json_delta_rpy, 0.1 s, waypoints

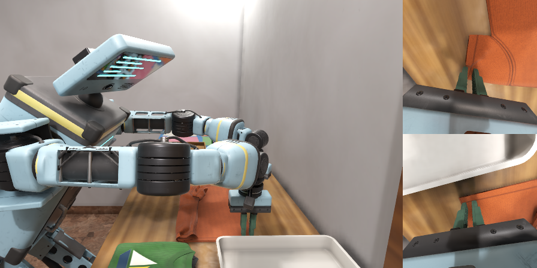R 610 -135 16, 0 0 -100, -100 1 0, 11. L 687 126 14, 0 0 -100, -87 50 0, 12. Base. Camera 448 -821 455, 4 98 -22, 100 -3 2

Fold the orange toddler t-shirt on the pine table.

{"right": {"position": {"x": -1.0, "y": 0.3, "z": 0.6}, "rotation": {"roll": -0.3, "pitch": 0.2, "yaw": 0.3}, "grip": 0.08}, "left": {"position": {"x": -3.3, "y": 2.0, "z": -4.0}, "rotation": {"roll": 0.1, "pitch": 0.2, "yaw": 0.5}, "grip": 0.09}, "base": {"forward": 0.4, "left": 0.0, "turn_left": 0.0}}
